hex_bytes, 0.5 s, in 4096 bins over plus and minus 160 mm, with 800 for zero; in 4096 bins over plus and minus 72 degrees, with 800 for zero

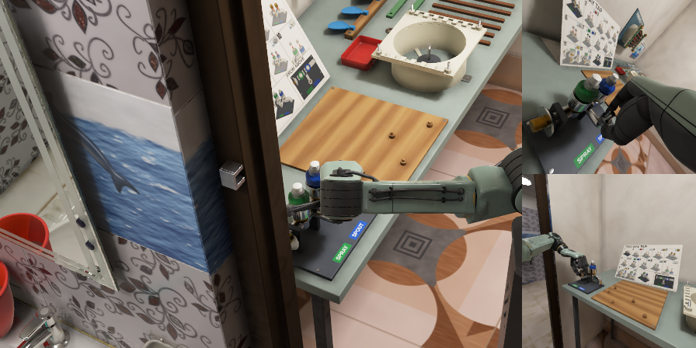R 19 1258 1220, 2 98 21, 7 -21 98, 12, tips 15 35 148, 21 78 150, 8 54 76, -14 52 67. Camera 1347, -7 68 73, 99 10 0

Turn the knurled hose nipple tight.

8007FE800800800800CA782477E8107EE8858058007E98828007D4873
